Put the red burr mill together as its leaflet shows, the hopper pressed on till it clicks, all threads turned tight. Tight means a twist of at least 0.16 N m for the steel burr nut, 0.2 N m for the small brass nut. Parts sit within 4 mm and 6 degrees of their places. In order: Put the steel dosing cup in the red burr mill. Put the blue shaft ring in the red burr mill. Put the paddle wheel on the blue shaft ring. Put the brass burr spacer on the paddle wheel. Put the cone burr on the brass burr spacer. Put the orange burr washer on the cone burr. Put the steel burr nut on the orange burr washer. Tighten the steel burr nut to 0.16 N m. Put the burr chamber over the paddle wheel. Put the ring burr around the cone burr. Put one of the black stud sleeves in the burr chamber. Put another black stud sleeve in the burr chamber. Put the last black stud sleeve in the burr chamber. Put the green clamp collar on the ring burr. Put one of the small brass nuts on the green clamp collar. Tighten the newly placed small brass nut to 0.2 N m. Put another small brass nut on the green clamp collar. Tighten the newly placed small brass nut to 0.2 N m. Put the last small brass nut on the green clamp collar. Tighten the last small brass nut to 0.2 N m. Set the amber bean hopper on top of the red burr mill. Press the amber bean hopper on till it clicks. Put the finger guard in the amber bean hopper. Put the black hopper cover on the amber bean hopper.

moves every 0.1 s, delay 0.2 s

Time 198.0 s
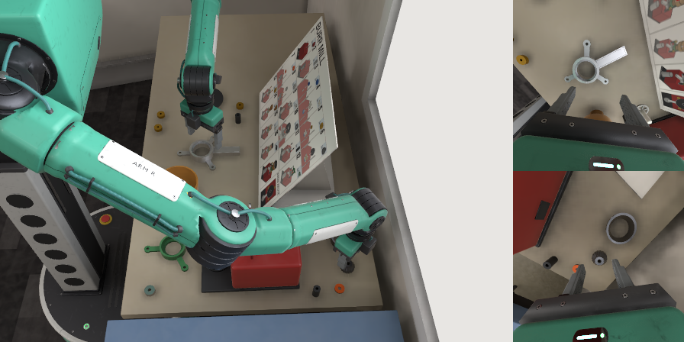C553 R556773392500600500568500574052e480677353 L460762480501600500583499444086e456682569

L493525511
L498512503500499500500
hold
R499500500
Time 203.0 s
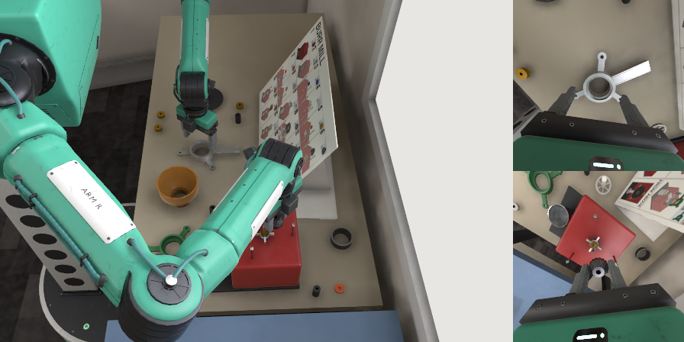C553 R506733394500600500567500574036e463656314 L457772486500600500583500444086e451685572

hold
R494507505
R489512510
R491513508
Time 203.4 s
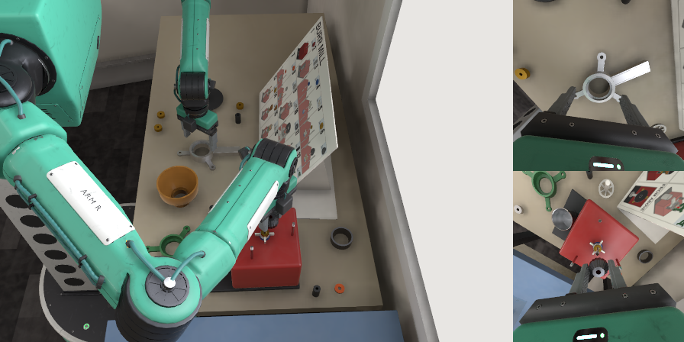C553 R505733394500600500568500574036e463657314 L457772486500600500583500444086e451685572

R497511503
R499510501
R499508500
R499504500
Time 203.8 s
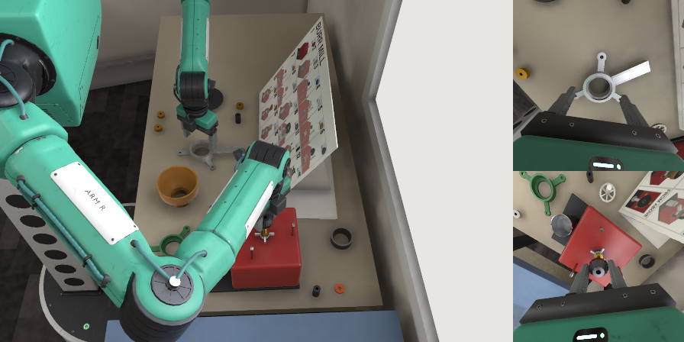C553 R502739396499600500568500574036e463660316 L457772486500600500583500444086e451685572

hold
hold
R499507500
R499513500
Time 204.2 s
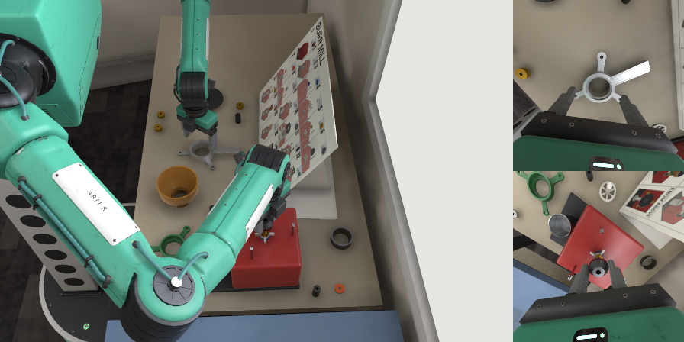C553 R502740396500600500568500574036e463660316 L457772486500600500583500444086e451685572

R499515500
R499516500
R499512501
R498508501
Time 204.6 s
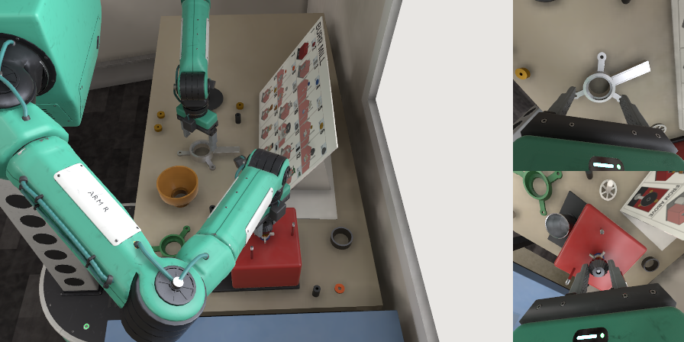C553 R502746396500600500568500574036e463663317 L457772486500600500583500444086e451685572

R498504501
hold
hold
R498501501500500500510
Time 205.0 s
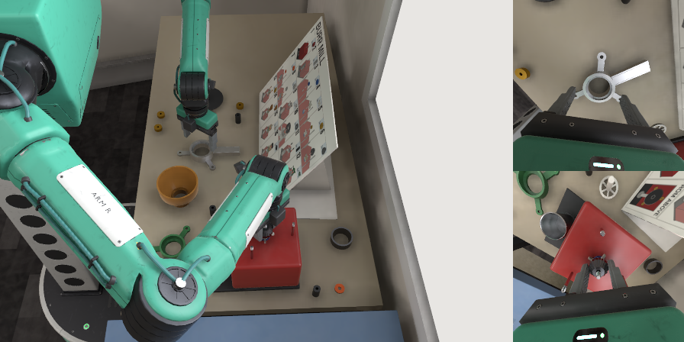C553 R502748396500600500568500574036e463664317 L457772486500600500583500444086e451685572

hold
hold
R500500500
R500493500
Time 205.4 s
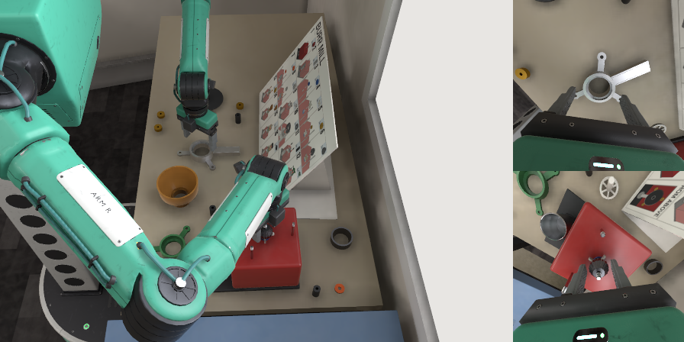C553 R502749397500600500568500574046e463664317 L457772486500600500583500444086e451685572

R499481500
R499473500
R499471500e502483495
R508476496
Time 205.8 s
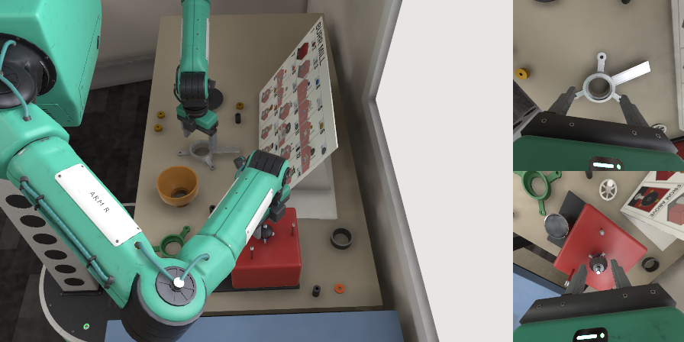C553 R502742396500600500568500574046e463661316 L457772486500600500583500444086e451685572

R524486490
R537497484
R543507481
R544515480500500500495
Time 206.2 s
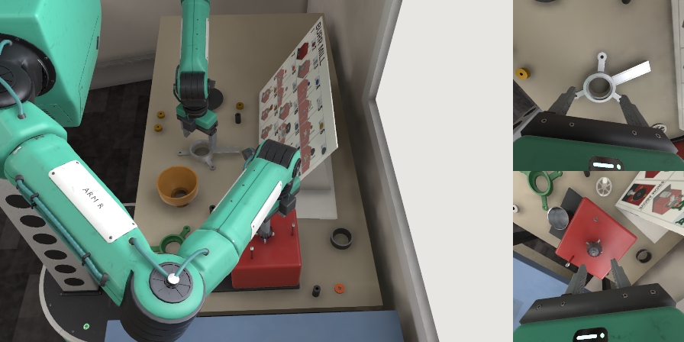C553 R512735393500600500568500574046e465656316 L457772486500600500583500444086e451685572

R543521481
R540526483
R537531484
R534536485
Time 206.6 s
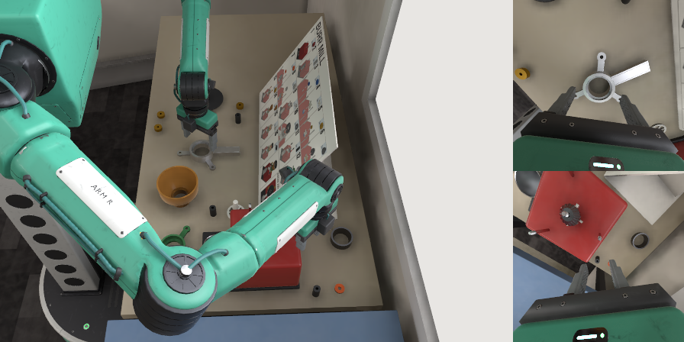C553 R531743385499600500568501574041e469660321 L457772486500600500583500444086e451685572

R530540486
R526544488
R520546491
R514545494
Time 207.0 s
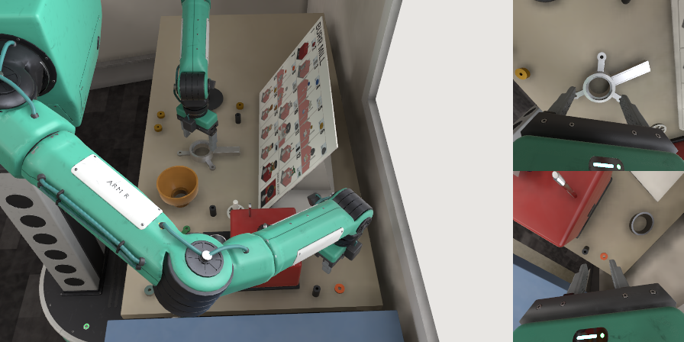C553 R545760379499600501568500574041e473668331 L457772486500600500583500444086e451685572

R507539497
R502528499
R500513500
hold
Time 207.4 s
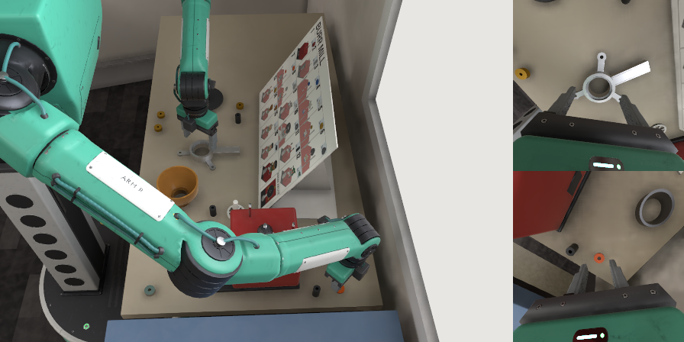C553 R550776377499600500568500574041e475677341 L457772486500600500583500444086e451685572

hold
R499509500
R500518500
R499519501
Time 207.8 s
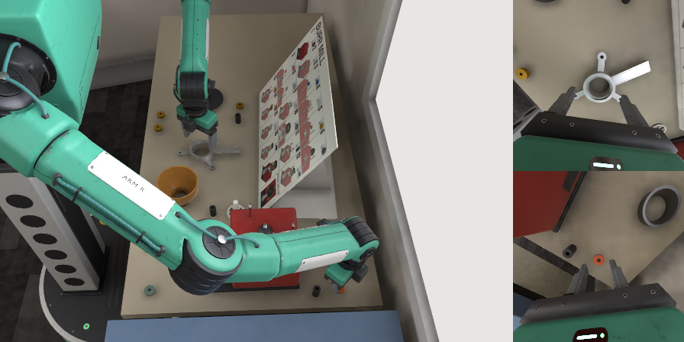C553 R550778377500600500568500574041e475678343 L457772486500600500583500444086e451685572

R499514500
R499508500
hold
hold
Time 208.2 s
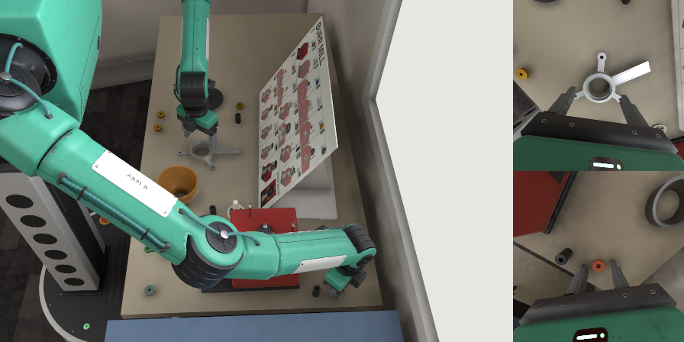C553 R550784377500600500568500574041e475682347 L457772486500600500583500444086e451685572

R499500499
hold
hold
R499500500500500500472
hold
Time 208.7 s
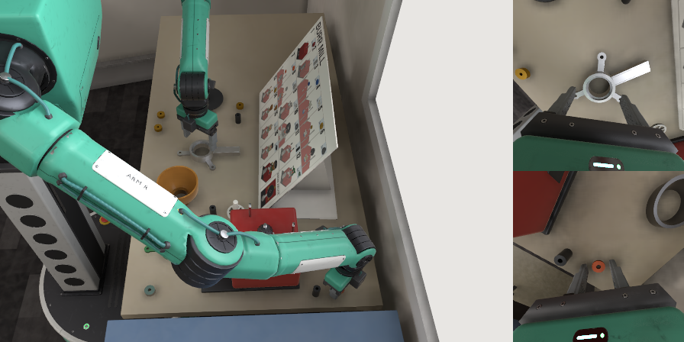C553 R550784377500600500568500574041e475682347 L457772486500600500583500444086e451685572

hold
hold
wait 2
R499497500
R499490500
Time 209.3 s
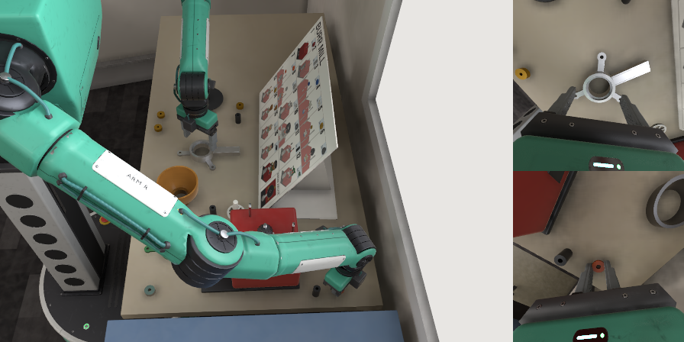C553 R550784377500600500568500574022e475682347 L457772486500600500583500444086e451685572

R498480501
R496469502
R492459503
R486454505
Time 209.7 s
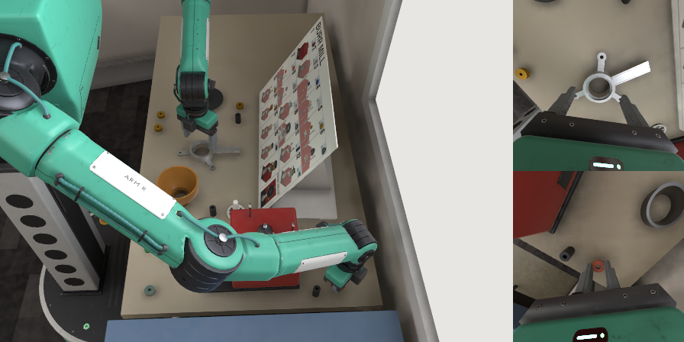C553 R549776377500600500568500574022e475677341 L457772486500600500583500444086e451685572

R480453507
R474455510
R469458513e492474476
R465462514
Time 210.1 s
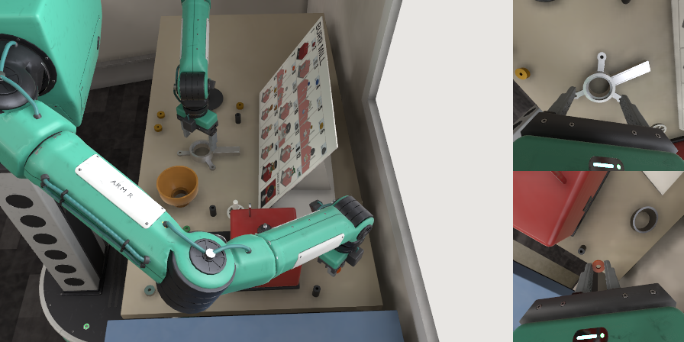C553 R542756380501600500568500574022e472666328 L457772486500600500583500444086e451685572

R462466516
R458470517
R455475518
R453479519500500500500
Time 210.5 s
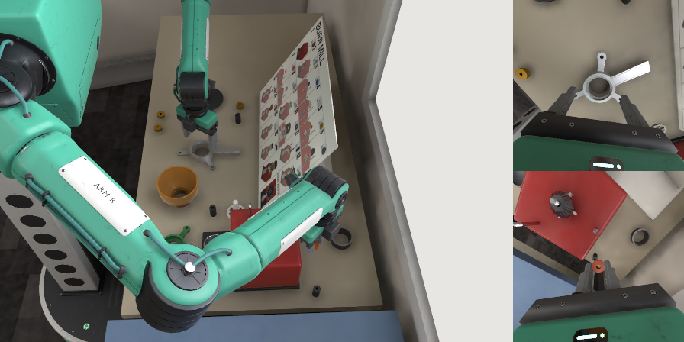C553 R525740386500600500568500574022e467658319 L457772486500600500583500444086e451685572

R455485519
R462493516
R473498511
R487500505
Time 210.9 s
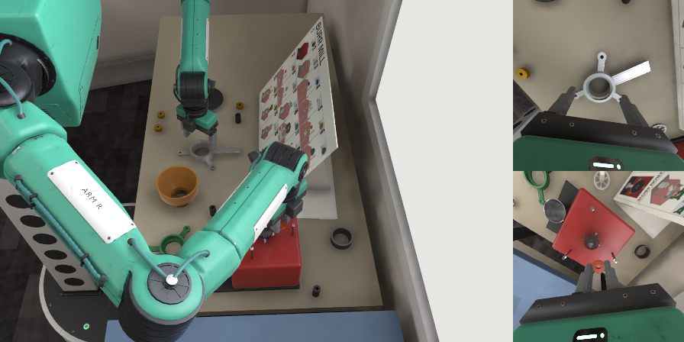C553 R507733394501600500568500574022e463656314 L457772486500600500583500444086e451685572

hold
hold
hold
R496507503
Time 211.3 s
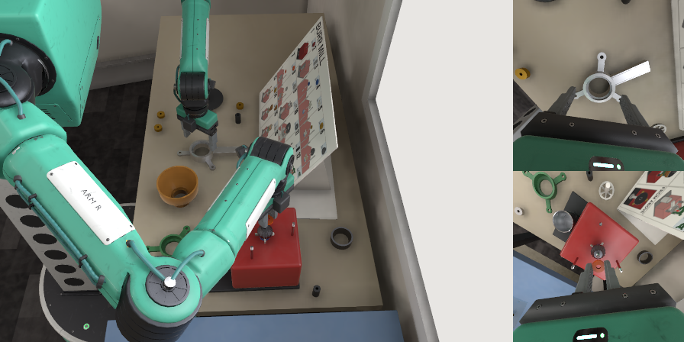C553 R504733395500600500568500574022e463656314 L457772486500600500583500444086e451685572

R493513506
R495514504
R498511502
R499510501
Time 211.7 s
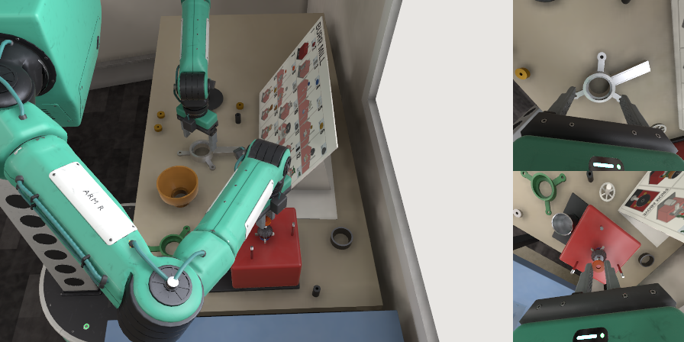C553 R502737396500600500568500574022e463658315 L457772486500600500583500444086e451685572

R499508500
R499505500
hold
hold
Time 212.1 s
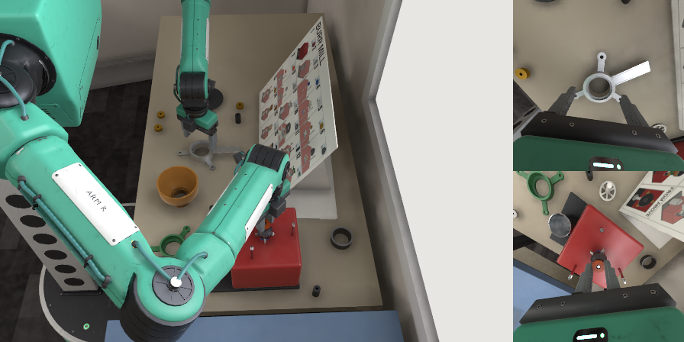C553 R502740396500600500568500574022e463660316 L457772486500600500583500444086e451685572

hold
R499502500
R499505500
R499507500
R499507500
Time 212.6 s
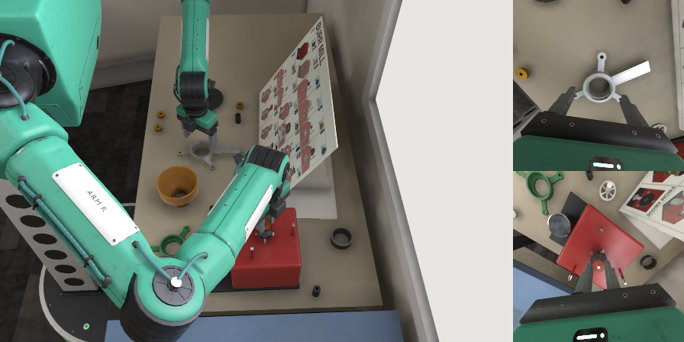C553 R502741396500600500568500574022e463660316 L457772486500600500583500444086e451685572

R499505500
hold
hold
R499502500
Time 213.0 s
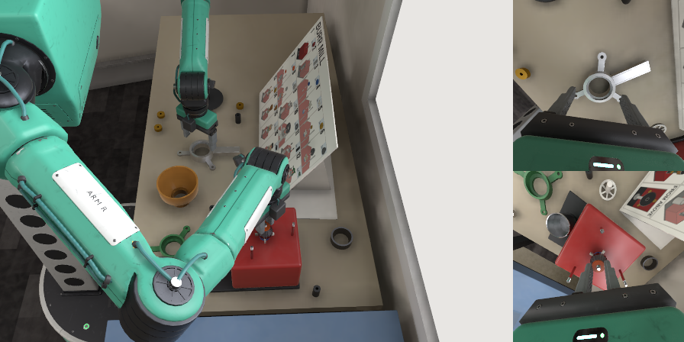C553 R502742396500600500568500574022e463661316 L457772486500600500583500444086e451685572

R499501500
R499501499
R499501498
R498501499
hold
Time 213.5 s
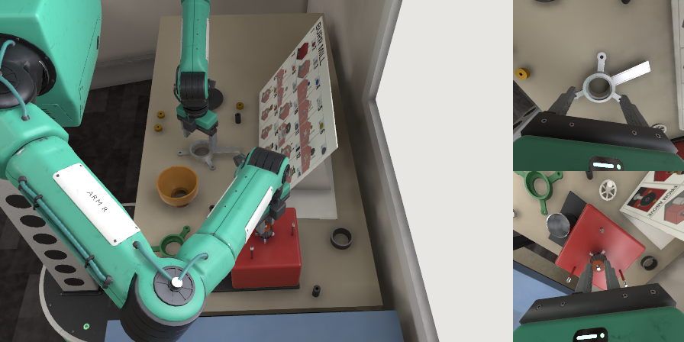C553 R502742396500600500568500574022e463661316 L457772486500600500583500444086e451685572

R497501501
hold
R499501502
hold
